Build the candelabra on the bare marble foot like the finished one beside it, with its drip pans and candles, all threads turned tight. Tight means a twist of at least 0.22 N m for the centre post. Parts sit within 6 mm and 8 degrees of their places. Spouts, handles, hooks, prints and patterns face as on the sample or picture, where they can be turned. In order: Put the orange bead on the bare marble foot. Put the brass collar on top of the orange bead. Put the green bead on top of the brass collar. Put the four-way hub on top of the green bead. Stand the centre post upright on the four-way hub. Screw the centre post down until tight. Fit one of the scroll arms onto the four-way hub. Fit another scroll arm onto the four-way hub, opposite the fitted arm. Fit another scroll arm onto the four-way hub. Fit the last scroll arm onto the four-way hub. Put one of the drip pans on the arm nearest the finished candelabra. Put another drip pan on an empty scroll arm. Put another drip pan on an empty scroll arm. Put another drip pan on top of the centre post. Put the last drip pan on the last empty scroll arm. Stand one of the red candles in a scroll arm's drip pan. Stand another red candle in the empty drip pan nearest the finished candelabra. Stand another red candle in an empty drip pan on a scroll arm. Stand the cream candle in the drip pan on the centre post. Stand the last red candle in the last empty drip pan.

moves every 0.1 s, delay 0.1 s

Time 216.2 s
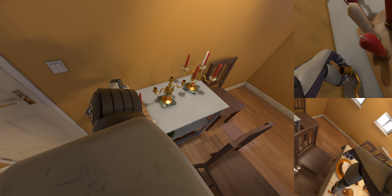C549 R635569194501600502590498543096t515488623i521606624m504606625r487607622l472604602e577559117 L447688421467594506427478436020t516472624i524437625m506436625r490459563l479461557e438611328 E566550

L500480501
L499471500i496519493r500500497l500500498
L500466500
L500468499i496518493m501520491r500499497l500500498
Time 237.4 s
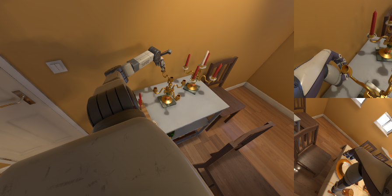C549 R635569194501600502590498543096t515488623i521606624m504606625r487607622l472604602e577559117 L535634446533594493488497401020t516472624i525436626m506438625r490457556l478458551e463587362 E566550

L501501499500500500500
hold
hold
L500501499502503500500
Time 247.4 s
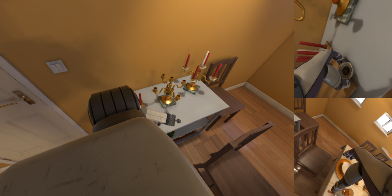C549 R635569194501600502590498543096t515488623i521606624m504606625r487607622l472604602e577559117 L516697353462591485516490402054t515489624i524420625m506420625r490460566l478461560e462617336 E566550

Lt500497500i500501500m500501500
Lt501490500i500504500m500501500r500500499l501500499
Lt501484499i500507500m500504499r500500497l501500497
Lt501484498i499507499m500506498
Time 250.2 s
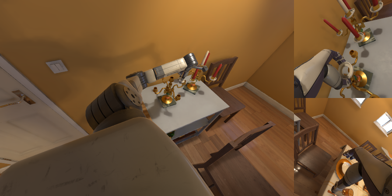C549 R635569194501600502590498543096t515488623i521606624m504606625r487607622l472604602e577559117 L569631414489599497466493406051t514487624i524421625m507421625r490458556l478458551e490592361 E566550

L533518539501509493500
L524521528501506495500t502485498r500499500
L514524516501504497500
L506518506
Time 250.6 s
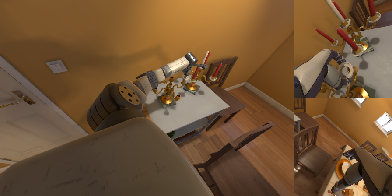C549 R635569194501600502590498543096t515488623i521606624m504606625r487607622l472604602e577559117 L579639426495600498457496410051t515487624i524421625m507421625r490457556l478458551e501591359 E566550

hold
L500501500
hold
hold
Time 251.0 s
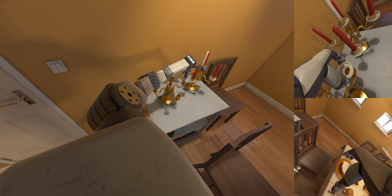C549 R635569194501600502590498543096t515488623i521606624m504606625r487607622l472604602e577559117 L580641427496600499457497410051t515487624i524421625m507421625r490457556l478458551e502592359 E566550

hold
hold
L500501500
hold
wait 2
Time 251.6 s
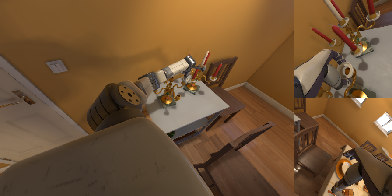C549 R635569194501600502590498543096t515488623i521606624m504606625r487607622l472604602e577559117 L580641427496600499457497410051t515487624i524421625m507421625r490457556l478458551e502592359 E566550

L500504500500500499500
L500509499500500498500
L500512499
L500510500
L500506500
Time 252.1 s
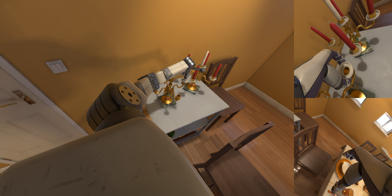C549 R635569194501600502590498543096t515488623i521606624m504606625r487607622l472604602e577559117 L580644426497600499457498410051t515487624i524421625m507421625r490457556l478458551e502593358 E566550

hold
L500500500
hold
hold
hold
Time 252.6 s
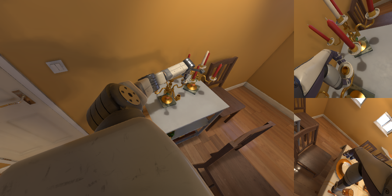C549 R635569194501600502590498543096t515488623i521606624m504606625r487607622l472604602e577559117 L580645426497600499457498410051t515487624i524421625m507421625r490457556l478458551e502594358 E566550

L500504500
L499509500
L499513500
L499512500
L500508500
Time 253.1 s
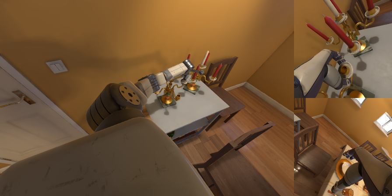C549 R635569194501600502590498543096t515488623i521606624m504606625r487607622l472604602e577559117 L580649426497600499457498410051t515487624i524421625m507421625r490457556l478458551e503595357 E566550

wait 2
Lt500488499i499506499m500505499
Lt500496500i500502500m500502500
L500500500t500501500i500499500m500499500
Lt500503500i500497500m500497500
Lt500505500i500495500m500495500
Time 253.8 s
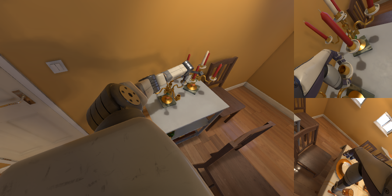C549 R635569194501600502590498543096t515488623i521606624m504606625r487607622l472604602e577559117 L580650426497600499457498410055t515490624i524420625m507420625r490457556l478458551e503595357 E566550

Lt500509500i500490500m500490500r500502503l500501504
Lt500506500i500492500m500492500r500501503l500501503
Lt500503500i500496500r500502506l501502506
Lr500501504l501501503
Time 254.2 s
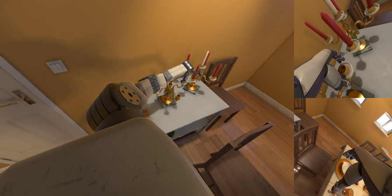C549 R635569194501600502590498543096t515488623i521606624m504606625r487607622l472604602e577559117 L580650426497600499457498410071t515497624i524411625m507411625r490458560l478460554e503595357 E566550

Lt500499500l500500503
Lr500500502l500500502
Lr500500502
Lr500500502
Lr500500502l501500501
L500491500t500501500i500499500m500499500
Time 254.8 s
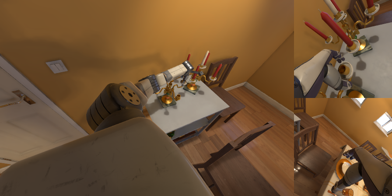C549 R635569194501600502590498543096t515488623i521606624m504606625r487607622l472604602e577559117 L580650426497600499457498410070t515496624i524411625m507410625r490459565l478461558e503595357 E566550

L500476500l501500501e494492506
L494464493501500500500r500501501e480492510
L484463480502501500500
L474469466502502501500
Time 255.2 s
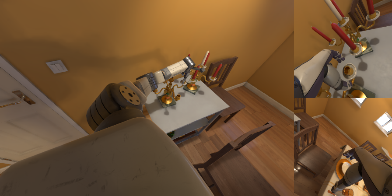C549 R635569194501600502590499543096t515488623i521606624m504606625r487607622l472604602e577559117 L577639423497600500456499410072t515497624i524410625m507410625r490460566l479461559e495593360 E566550

L469474458503503501500
L466481455503503502500
L465488453503503502500
L466497453503503502500
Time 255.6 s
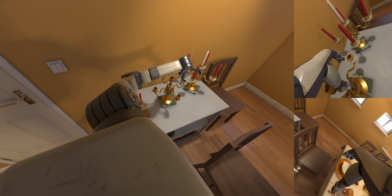C549 R635569194501600502590498543096t515488623i521606624m504606625r487607622l472604602e577559117 L565630407496600505453503412072t515497624i524410625m507410625r490460566l479461559e475591362 E566550

L466507453503503502500
L466517454503503502500
L467525457502502502500e465488496
L468530458502502502500
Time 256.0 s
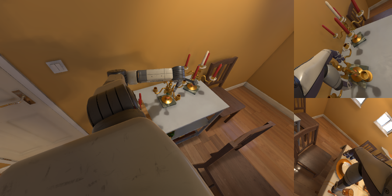C549 R635569194501600502590498543096t515488623i521606624m504606625r487607622l472604602e577559117 L552636389494599510450506414072t515497624i524410625m507410625r490460566l479461559e458587361 E566550

L469532459502502502500
L470532460503503502500
L470532460503503502500
L470531460503502502500
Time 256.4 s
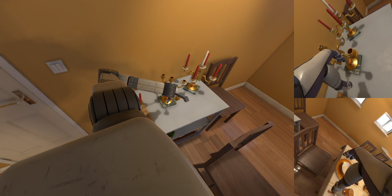C549 R635569194501600502590498543096t515488623i521606624m504606625r487607622l472604602e577559117 L540648374492599515446508416072t515497624i524410625m507410625r490460566l479461559e448586357 E566550

L470532459503502502500
L470531460503502501500e483509485
L469532459503502502500
L469532460503502502500
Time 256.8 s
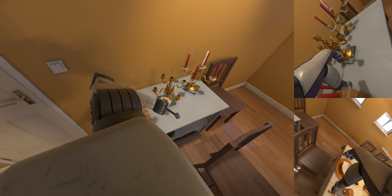C549 R635569194501600502590498543096t515488623i521606624m504606625r487607622l472604602e577559117 L527660358491598519444511418072t515497624i524410625m507410625r490460566l479461559e441590351 E566550

L470532460503503502500
L470532459503503501500
L470532459503502501500
L470532459503502502500e486516473
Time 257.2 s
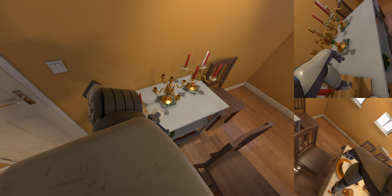C549 R635569194501600502590498543096t515488623i521606624m504606625r487607622l472604602e577559117 L516673342490597524441513420072t515497624i524410625m507410625r490460566l479461559e434597341 E566550

L470531461503502502500e488514474
L473528464503502501500
L476525469502502501500
L484517478
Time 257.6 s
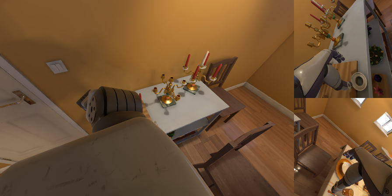C549 R635570194501600502590498543096t515488623i521606624m504606625r487607622l472604602e577559117 L505684328489595528439516423072t515497624i524410625m507410625r490460566l479461559e430602331 E566550

L492509489
hold
hold
hold
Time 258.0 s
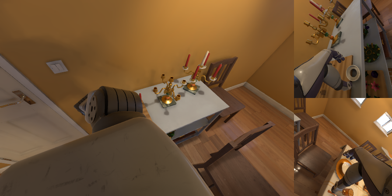C549 R635570194501600502590498543096t515488623i521606624m504606625r487607622l472604602e577559117 L503686325489595528438515423072t515497624i524410625m507410625r490460566l479461559e429603328 E566550

hold
hold
L499509502
L499519504
L499524504
